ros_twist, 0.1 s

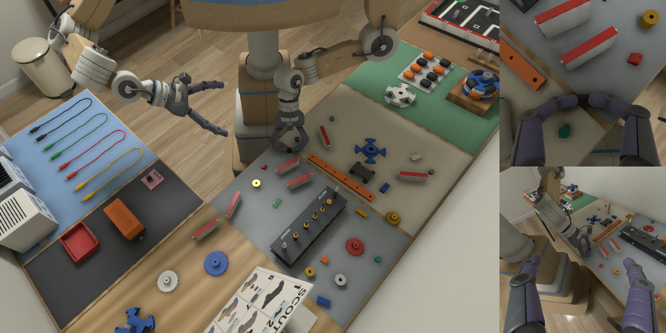R 304 -118 239, -15 82 -55, 98 8 -16, 126, tips 0 -74 146, 0 74 147. L 292 68 1, 48 0 -88, 0 -100 0, 13, tips 0 16 130, 0 -14 131. Base. Camera 867 6 865, -52 -7 -85, 0 100 -8

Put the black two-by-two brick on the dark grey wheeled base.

right_twist: {linear: {x: 0.000, y: 0.000, z: 0.000}, angular: {x: 0.00, y: 0.00, z: 0.00}}
right_gripper: {position: 0.126}
right_thumb: {thumb_x: 0.000, thumb_y: 0.000, thumb_z: 0.000}
right_index: {index_x: 0.000, index_y: 0.000, index_z: 0.000}
left_twist: {linear: {x: 0.000, y: 0.000, z: 0.000}, angular: {x: 0.00, y: 0.00, z: 0.00}}
left_gripper: {position: 0.000}
left_thumb: {thumb_x: 0.000, thumb_y: -0.032, thumb_z: -0.009}
left_index: {index_x: 0.000, index_y: 0.037, index_z: -0.018}
cmd_vel: {linear: {x: 0.000, y: 0.000}, angular: {z: 0.00}}
